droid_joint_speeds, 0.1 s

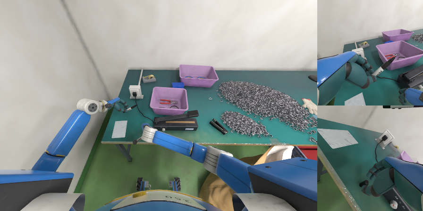R joints 29 11 -63 87 -1 -68 60, 479 91 47, 0 0 -100, 97 26 0, 29, tips 15 25 124, 21 69 125, 4 70 125. L joints 10 40 -8 106 57 -59 31, 561 210 223, 0 -57 -82, -100 0 1, 6, tips 16 -38 122, 21 -58 124, 4 -59 124. Torso joints 717. Base. Head 0 49. Camera 131 2 754, 66 0 -75, 0 -100 0

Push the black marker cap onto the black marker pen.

[-0.02, -0.05, -0.02, -0.18, -0.05, 0.15, 0.03, 0.74, 0.000, 0.000, 0.000, 0.000, 0.000, 0.000, 0.000, 0.018, 0.000, 0.00, 0.00, 0.00, 0.00, 0.00, 0.00, 0.00, 1.00, 0.000, 0.000, 0.000, 0.000, 0.000, 0.000, 0.000, 0.000, 0.000, 0.000, 0.000, 0.000, 0.00, 0.00, 0.00]
